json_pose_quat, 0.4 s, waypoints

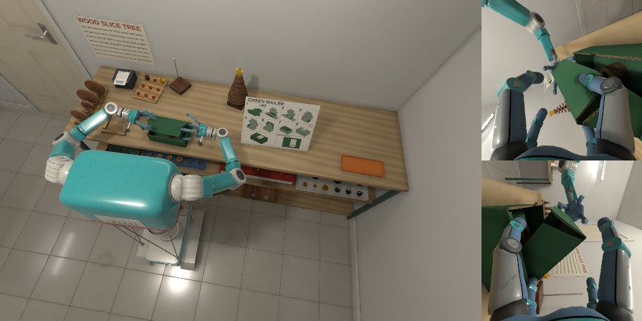R 472 -131 930, 9 99 4, 70 -10 71, 126, tips 0 -72 123, 73 0 123, 0 73 123, -73 0 123. L 448 53 972, -8 -96 -26, -45 27 -85, 74, tips 0 43 123, 44 0 123, 0 -44 123, -44 0 123. Base. Camera -318 -480 2176, 45 1 -90, 12 -99 5
{"right": {"position": [0.472, -0.131, 0.930], "rotation": [0.244, -0.293, -0.626, -0.680], "gripper": 0.126, "thumb": [0.000, -0.072, 0.123], "index": [0.073, 0.000, 0.123], "middle": [0.000, 0.073, 0.123], "ring": [-0.073, 0.000, 0.123]}, "left": {"position": [0.448, 0.053, 0.972], "rotation": [0.172, 0.157, -0.777, 0.584], "gripper": 0.074, "thumb": [0.000, 0.043, 0.123], "index": [0.044, 0.000, 0.123], "middle": [0.000, -0.044, 0.123], "ring": [-0.044, 0.000, 0.123]}, "base": [0.000, 0.000, 0.000]}

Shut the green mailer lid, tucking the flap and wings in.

{"right": {"position": [0.471, -0.133, 0.910], "rotation": [0.242, -0.300, -0.636, -0.669], "thumb": [0.000, -0.100, 0.104], "index": [0.072, 0.000, 0.123], "ring": [-0.098, 0.000, 0.107]}, "left": {"position": [0.447, 0.052, 0.958], "rotation": [0.150, 0.128, -0.781, 0.592], "gripper": 0.076, "thumb": [0.000, 0.045, 0.122], "index": [0.044, 0.000, 0.124], "ring": [-0.044, 0.000, 0.124]}}
